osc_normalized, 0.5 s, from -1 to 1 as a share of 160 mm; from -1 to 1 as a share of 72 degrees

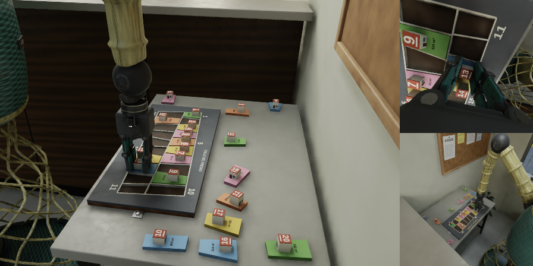R 490 -334 38, -1 0 -100, -92 39 1, 28. Base. Camera 457 -1090 541, 22 84 -49, 97 -24 1

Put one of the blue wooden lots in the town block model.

[0.000, -0.001, 0.020, -0.001, 0.000, 0.003, 0.28, 0.000, 0.000, 0.000]
